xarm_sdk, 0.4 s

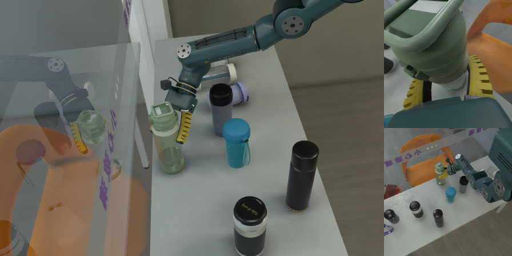R 534 53 883, 46 68 -57, 83 -56 0, 71. Camera 423 845 1705, 3 -70 -71, -99 5 -9
arm.set_servo_cartesian([534.4, 52.6, 882.8, 179.7, -55.0, 56.3])
arm.set_gripper_position(652)

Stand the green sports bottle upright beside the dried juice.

arm.set_servo_cartesian([533.9, 51.8, 908.5, 179.8, -55.0, 56.2])
arm.set_gripper_position(438)
